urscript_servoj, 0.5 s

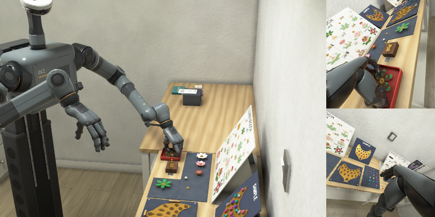R joints 30 67 -17 131 54 -90 52, 540 -239 356, 0 0 -100, 100 0 0, 96, tips 17 -13 122, 29 106 123, 6 107 125, -18 107 121. L joints -7 58 -25 106 38 -37 16, 488 354 6, -1 1 -100, -96 27 1, 21, tips 17 -20 108, 26 -72 109, 6 -44 70, -13 -41 62. Torso joints 738. Base. Camera 1413 -1120 967, -51 77 -38, 84 55 -2
servoj([0.5320, 1.1650, -0.3025, 2.2877, 0.9386, -1.5697, 0.9105]) # right
rq_move(0) # right
set_thumb([0.017, -0.013, 0.122]) # right
set_index([0.029, 0.106, 0.123]) # right
set_middle([0.006, 0.107, 0.125]) # right
set_ring([-0.018, 0.107, 0.121]) # right
servoj([-0.1206, 1.0084, -0.4337, 1.8424, 0.6704, -0.6469, 0.2797]) # left
rq_move(199) # left
set_thumb([0.017, -0.020, 0.108]) # left
set_index([0.026, -0.072, 0.109]) # left
set_middle([0.006, -0.044, 0.070]) # left
set_ring([-0.013, -0.041, 0.062]) # left
set_torso([0.738])
set_base([0.000, 0.000, 0.0000])

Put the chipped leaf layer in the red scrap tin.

servoj([-0.1223, 1.0156, -0.4280, 1.8535, 0.6745, -0.6543, 0.2837]) # left
rq_move(163) # left
set_thumb([0.017, -0.011, 0.113]) # left
set_index([0.027, -0.082, 0.115]) # left
set_middle([0.006, -0.044, 0.075]) # left
set_ring([-0.013, -0.041, 0.067]) # left
set_base([0.000, 0.000, -0.0002])
